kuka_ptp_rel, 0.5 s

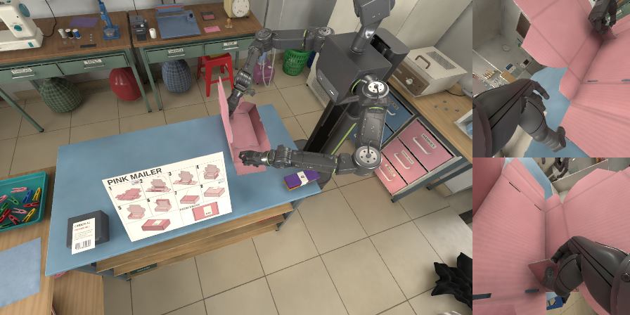R joints 74 40 -92 93 57 -40 8, 594 -106 864, 23 -12 -97, 60 80 5, 0, tips 15 30 90, 16 42 91, 6 37 52, -9 36 47, -18 35 43. L joints 69 58 -84 90 88 -25 -11, 609 229 897, 23 -18 -96, -76 58 -29, 38, tips 13 -5 96, 13 -75 97, 6 -37 62, -9 -34 56, -18 -33 50. Torso joints 706. Base. Camera 870 713 1777, -21 -50 -84, -95 30 6

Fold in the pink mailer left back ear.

R: PTP_REL {A1 0.08, A2 0.08, A3 0.03, A4 0.11, A5 -0.09, A6 -0.10, A7 0.06}
L: PTP_REL {A1 -8.55, A2 -8.72, A3 12.12, A4 -8.80, A5 -6.31, A6 -5.77, A7 -1.24}
L: GRIP(37.8)
